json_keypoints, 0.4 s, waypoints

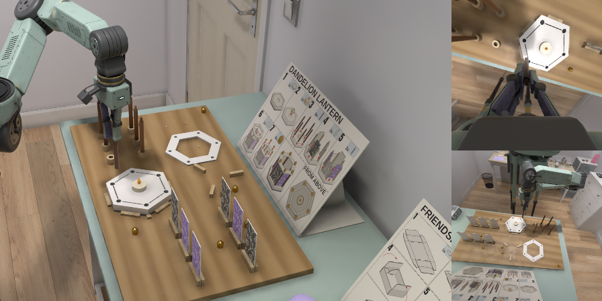R 479 -134 194, 0 0 -100, 0 -100 0, 9. Base. Camera -122 -1272 1054, 53 62 -58, 78 -62 5
{"arm": {"points": [478.5, -134.7, 314.1, 478.7, -119.8, 194.1, 478.8, -148.8, 194.0]}, "base": [0.0, 0.0, 0.000]}

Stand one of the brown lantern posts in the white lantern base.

{"arm": {"points": [479.8, -232.9, 307.5, 479.7, -219.8, 187.5, 479.7, -246.6, 187.6]}}
